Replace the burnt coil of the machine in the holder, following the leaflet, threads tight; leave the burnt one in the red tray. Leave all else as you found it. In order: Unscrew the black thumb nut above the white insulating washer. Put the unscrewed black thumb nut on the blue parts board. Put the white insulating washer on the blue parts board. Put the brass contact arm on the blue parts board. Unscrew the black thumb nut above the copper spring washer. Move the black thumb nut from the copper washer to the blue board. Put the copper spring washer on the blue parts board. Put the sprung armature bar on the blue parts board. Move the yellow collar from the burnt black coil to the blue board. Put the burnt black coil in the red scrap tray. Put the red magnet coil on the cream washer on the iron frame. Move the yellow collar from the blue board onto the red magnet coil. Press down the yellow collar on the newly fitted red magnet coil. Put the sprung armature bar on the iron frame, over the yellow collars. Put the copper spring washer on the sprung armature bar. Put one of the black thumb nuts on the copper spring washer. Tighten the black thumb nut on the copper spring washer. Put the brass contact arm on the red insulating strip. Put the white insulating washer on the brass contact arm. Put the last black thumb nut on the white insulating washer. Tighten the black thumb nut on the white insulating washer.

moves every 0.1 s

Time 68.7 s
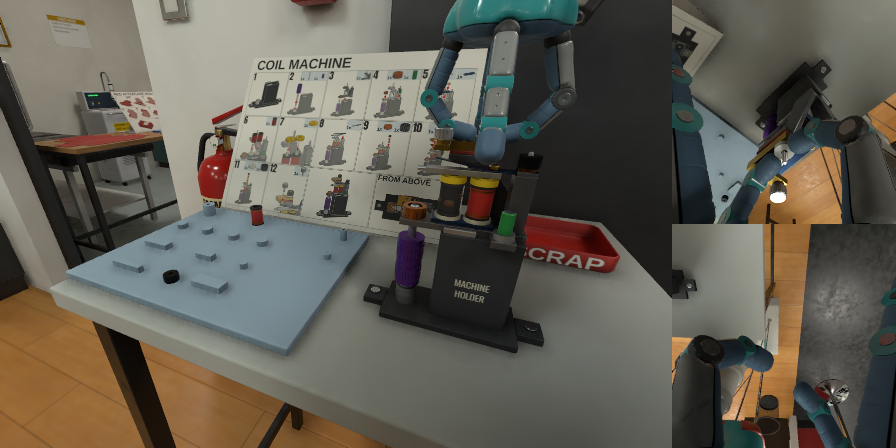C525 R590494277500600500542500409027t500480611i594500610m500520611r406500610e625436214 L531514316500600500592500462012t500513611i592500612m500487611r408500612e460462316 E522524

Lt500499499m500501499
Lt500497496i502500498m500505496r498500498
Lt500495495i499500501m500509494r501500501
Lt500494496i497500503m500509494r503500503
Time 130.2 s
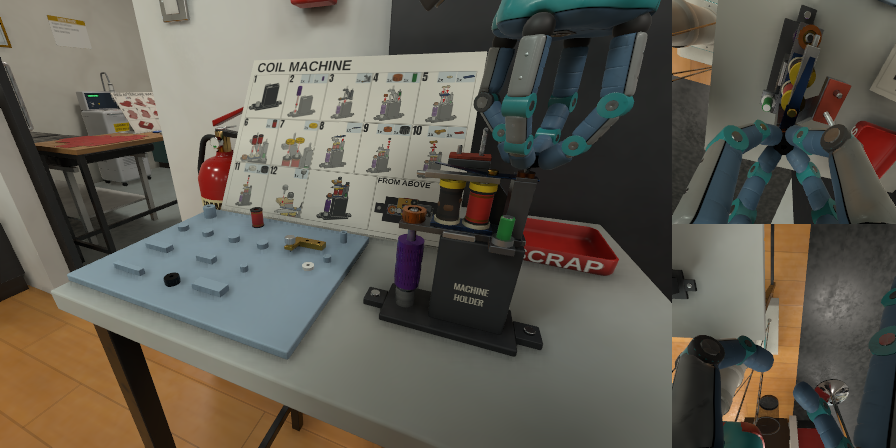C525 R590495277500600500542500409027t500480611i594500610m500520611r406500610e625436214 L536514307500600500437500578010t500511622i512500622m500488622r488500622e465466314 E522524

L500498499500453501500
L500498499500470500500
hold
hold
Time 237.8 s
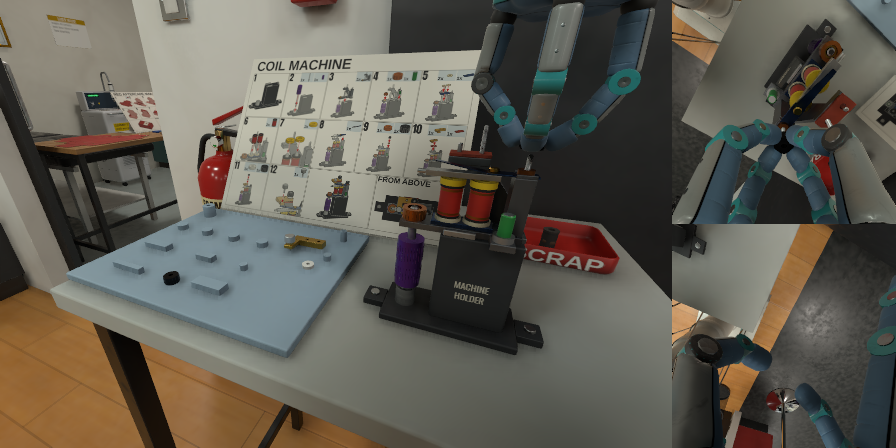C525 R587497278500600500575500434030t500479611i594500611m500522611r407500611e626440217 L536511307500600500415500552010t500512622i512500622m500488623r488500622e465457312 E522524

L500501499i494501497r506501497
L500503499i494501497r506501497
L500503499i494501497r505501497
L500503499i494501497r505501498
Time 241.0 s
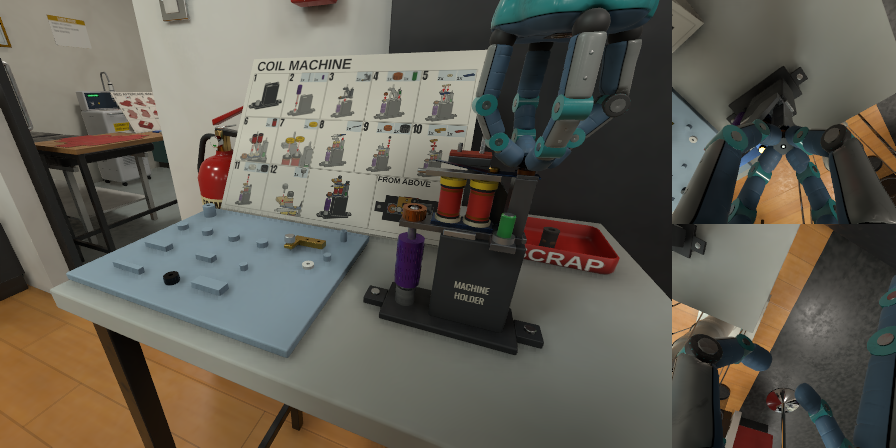C525 R587497278500600500575500434030t500479611i594500611m500522611r407500611e626440217 L537514307500600500595499469009t500511622i512500622m500488622r489500622e465466314 E522524

L500499498500555500500i487502493r511502495
L499499498500555499500i487502493r511502495
L499499498500555499500i487502493r511502494
L499499499500555499500i487502493r511502494
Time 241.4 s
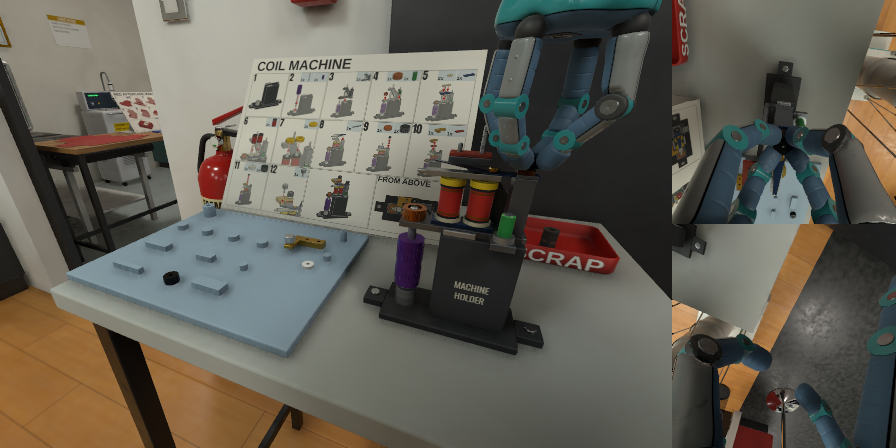C525 R587497278500600500575500434030t500479611i594500611m500522611r407500611e626440217 L537514307500600500541500409009t500511622i512500622m500488622r489500622e466467314 E522524

L499499499500554499500i487502493r511502494
L499499499501554499500i487502493r511502494
L499499499501554500500i487502493r511502494
L499499499500555500500i487502493r511502494
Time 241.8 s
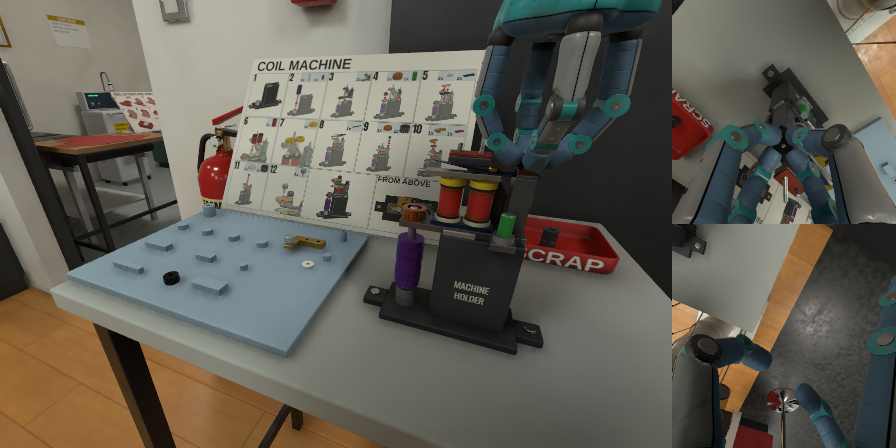C525 R587497278500600500575500434030t500479611i594500611m500522611r407500611e626440217 L536514307500600500462500407009t500511622i512500622m500488622r489500622e465468314 E522524

L499499499500555500500i487502493r511502494
L499499499500554499500i487502493r511502494
L500499499500554499500i487502493r511502494
L500499499500554499500i487502493r511502494
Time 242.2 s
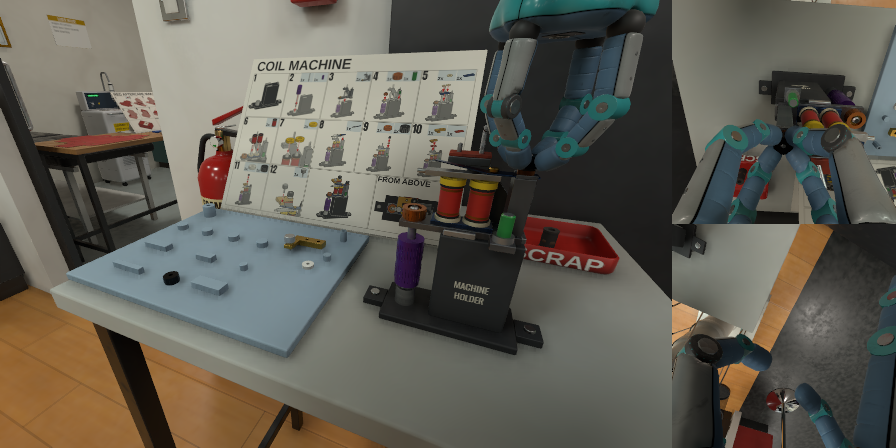C525 R587497278500600500575500434030t500479611i594500611m500522611r407500611e626440217 L536514307500600500406500465009t500511622i512500622m500488622r488500622e466469314 E522524

L500499499500540500500i487502493r511503494
L499499499501518500500i487502493r511503494
Lt500492496i490502495m500512494r509502496
L499499499500500500500t500493496i492502496m500510495r506502497
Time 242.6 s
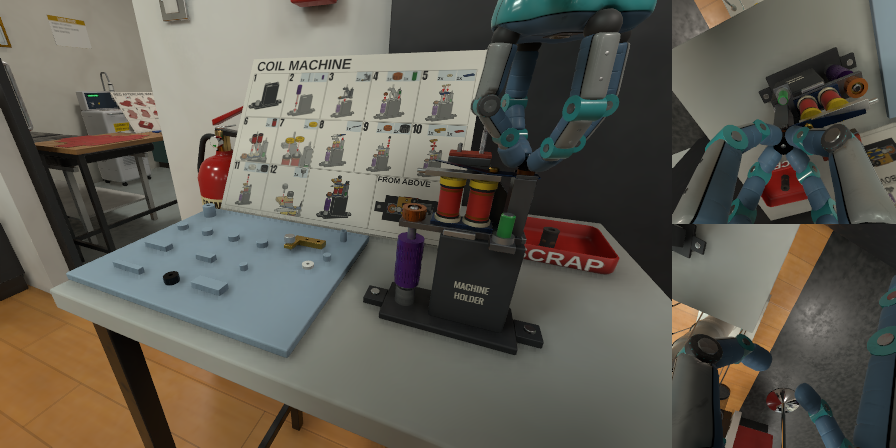C525 R587497278500600500575500434030t500479611i594500611m500522611r407500611e626440217 L536514307500600500400500501010t500511622i512500622m500488622r488500622e466470314 E522524

Li492502496r506502497
Li491502495m500512494r508502496
Lt500496498i496501498m500506497r504501498
L500499499500499500500t500501500i501500500m500499500r501500500
L500499499500497500500t500502500i502500500m500498500r498500500
L499498499500496500500t500503500i503500500m500497500r497500500
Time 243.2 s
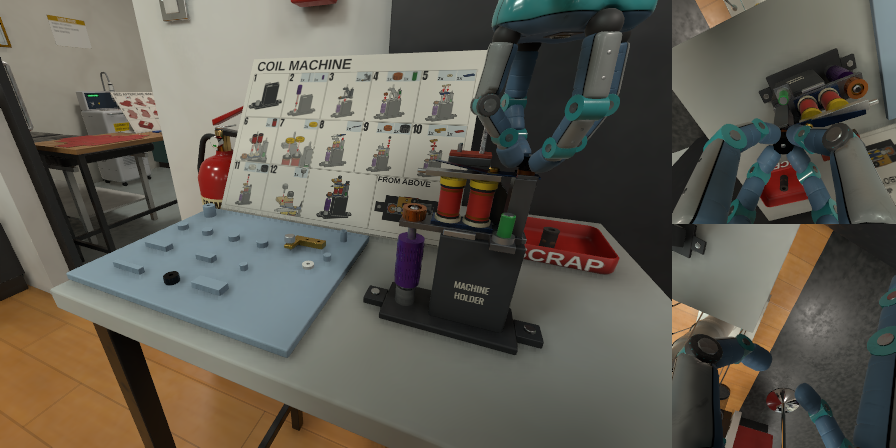C525 R587497278500600500575500434030t500479611i594500611m500522611r407500611e626440217 L536514307500600500400500500012t500512622i513500622m500487622r487500622e466470314 E522524

L499497499500494500500r497500500
L500495499500492500500
L500493499500488500500t500502500m500499500
L500492499500483500500i502500500m500498500r498500500
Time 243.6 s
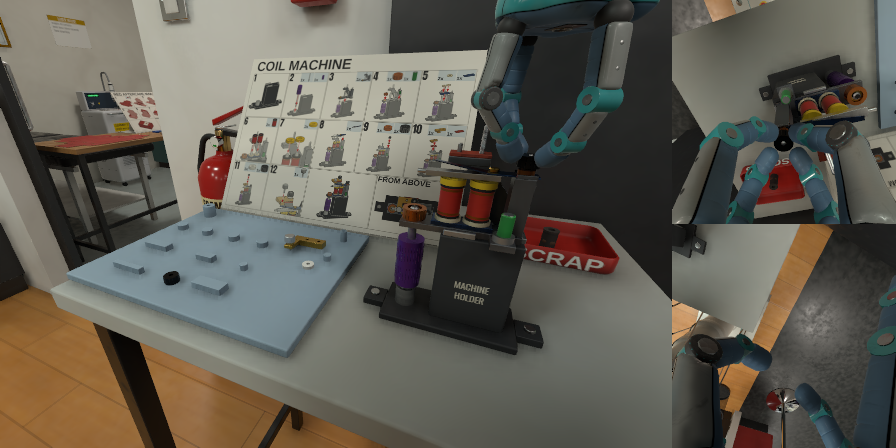C525 R587497278500600500575500434030t500479611i594500611m500522611r407500611e626440217 L536513307500600500401500486017t500515622i515500622m500484622r484500622e466469314 E522524

L500493500501472500500t500502501i502500501r498500501
L500496499502458501500t500502501m500498501
L500498499503450501500
L500498499503447501500
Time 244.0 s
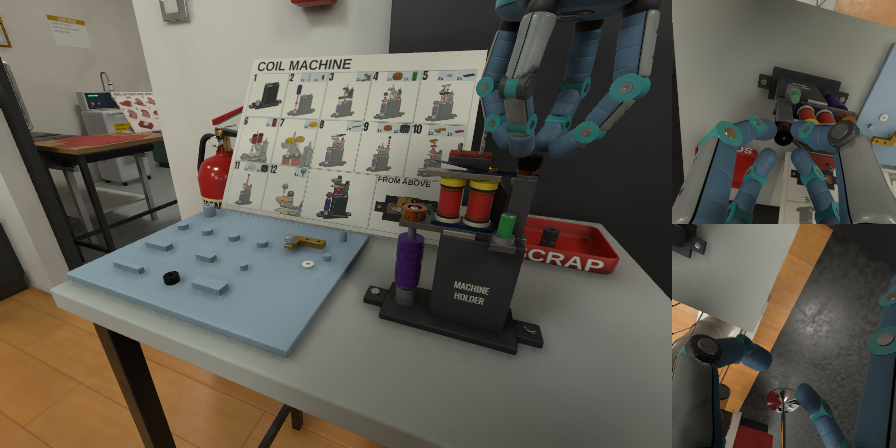C525 R587497278500600500575500434030t500479611i594500611m500522611r407500611e626440217 L537512307499600502418500442021t500517623i517500623m500482623r482500623e466467313 E522524

L500498499503447500500
L500499499504447500500
L500499498504447499500
L500499498504447499500
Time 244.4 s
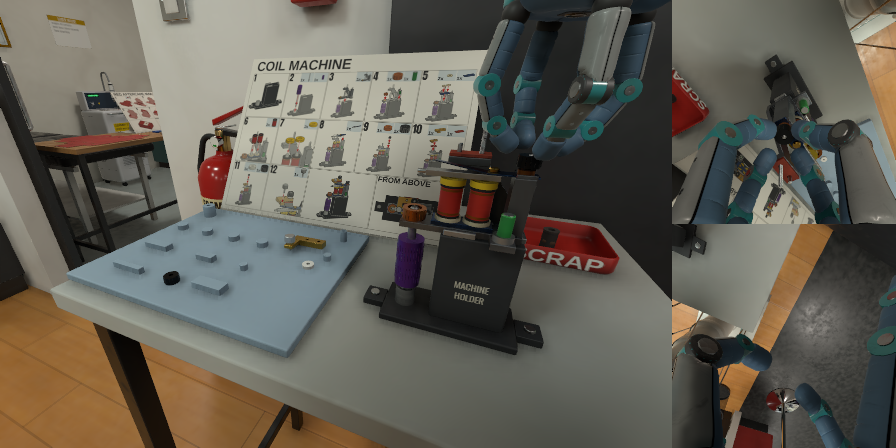C525 R587497278500600500575500434030t500479611i594500611m500522611r407500611e626440217 L537511307497600506495506400022t500518623i518500623m500482623r482500623e468464313 E522524

L499498499504447498500
L499498499503447497500
L500498499502447496500
L500499499502447496500
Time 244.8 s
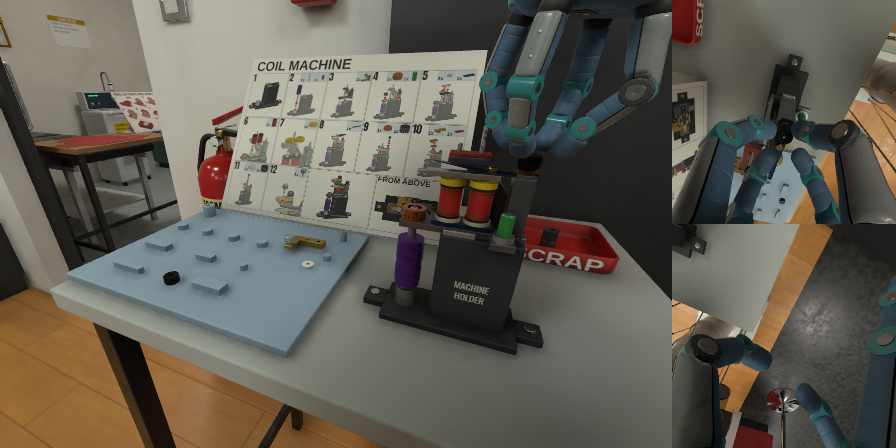C525 R587497278500600500575500434030t500479611i594500611m500522611r407500611e626440217 L537511307496600507568508427022t500518623i518500623m500482623r482500623e468463312 E522524

L499499500502447497500
L499499500503447497500
L500498499503446497500
L500498498502447496500
